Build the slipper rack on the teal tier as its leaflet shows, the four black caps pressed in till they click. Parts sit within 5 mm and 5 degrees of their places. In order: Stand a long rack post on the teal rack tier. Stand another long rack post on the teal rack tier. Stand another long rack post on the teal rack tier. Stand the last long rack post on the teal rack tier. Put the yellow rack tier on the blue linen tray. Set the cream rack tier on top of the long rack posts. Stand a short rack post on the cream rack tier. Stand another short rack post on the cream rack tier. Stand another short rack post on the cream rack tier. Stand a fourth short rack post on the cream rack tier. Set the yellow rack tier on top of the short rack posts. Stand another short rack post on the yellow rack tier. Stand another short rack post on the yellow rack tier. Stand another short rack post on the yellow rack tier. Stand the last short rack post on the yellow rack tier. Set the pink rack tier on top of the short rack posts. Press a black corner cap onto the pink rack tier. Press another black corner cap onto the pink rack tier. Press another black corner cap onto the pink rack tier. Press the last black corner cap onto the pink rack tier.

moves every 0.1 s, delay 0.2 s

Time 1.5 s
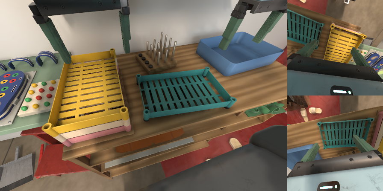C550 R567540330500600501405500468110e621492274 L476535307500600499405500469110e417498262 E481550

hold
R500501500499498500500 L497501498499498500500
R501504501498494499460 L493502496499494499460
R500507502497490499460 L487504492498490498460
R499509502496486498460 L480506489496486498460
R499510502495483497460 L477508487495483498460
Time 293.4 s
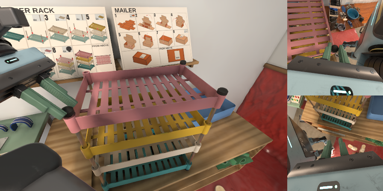C536 R556546260458582540568499573024e632554216 L462543295568572486480500402023e364545282 E527536

hold
L500502500
L500505500
L500507500
L499507500
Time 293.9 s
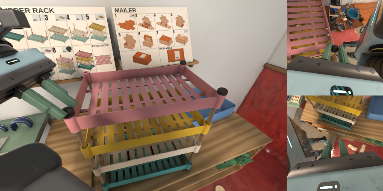C536 R556546260458582540568499573024e632554216 L462543295568572486480500402023e364545282 E527536

L499509500
L500511500
L500512500
L500513500
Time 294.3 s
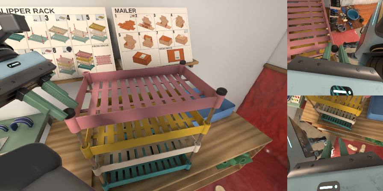C536 R556546260458582540568499573024e632554216 L462545296569571487480501402023e362546280 E527536

hold
L500512500
L500512499
L500513499
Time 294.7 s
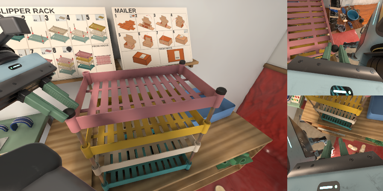C536 R556546260458582540568499573024e632554216 L462545296570570487480501402023e362546279 E527536

hold
hold
hold
L500499501500501501512
L500497500
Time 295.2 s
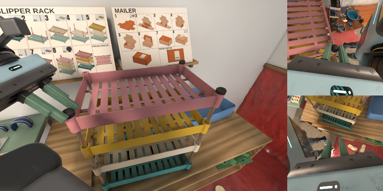C536 R556546260458582540568499573024e631554216 L462546296570570486480501402023e362546279 E527536

L497490501499500500500
L491484502499499500500
L486486506500497500500
L483495511500495501500
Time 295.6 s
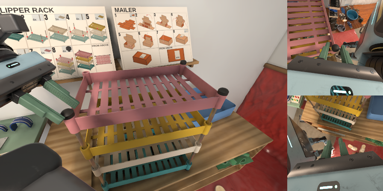C536 R556546260458582540568499573024e632553216 L461544295569570485480500402035e362545279 E527536

L479509518500491501500
L476520524500488500500
L477526526500487500500
L479529528500487501500e494505472
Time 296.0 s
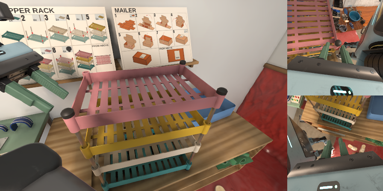C536 R556546260458582540568499573024e632553216 L454542300570571491487499401035e360546274 E527536

L482535532500486501500e496504477
L485540536501485500500e497501479
L487543537501484500500e499499486
L490543538500484501500
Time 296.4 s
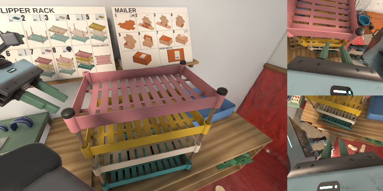C536 R556546260458582540568499573024e632554216 L445554313571571504507499400035e357548261 E527536

L493543538500485501500
L494544538500485501500
L495544538500486501500
L495544538500487501500
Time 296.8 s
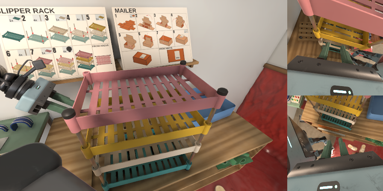C536 R556546260458582540568499573024e632554216 L441573329567571520529499404035e357547258 E527536

L495543538500487501500e505501525
L496542537500487501500e506504527
L497539536500488501500
L497536534500490501500
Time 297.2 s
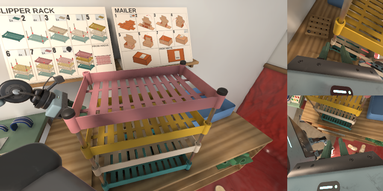C536 R556546260458582540568499573024e632554216 L439592345561572533548499412035e358545266 E527536

L498534534500490501500
L500531534500490501500
L502529535500490500500
L503527536500489500500
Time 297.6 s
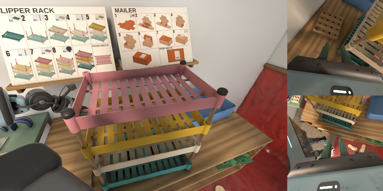C536 R556546260458582540568499573024e632554216 L437608360554573542561500421035e362547278 E527536

L505525538500489500500
L508523539500489500500
L510523541500488500500
L511522542501488499500
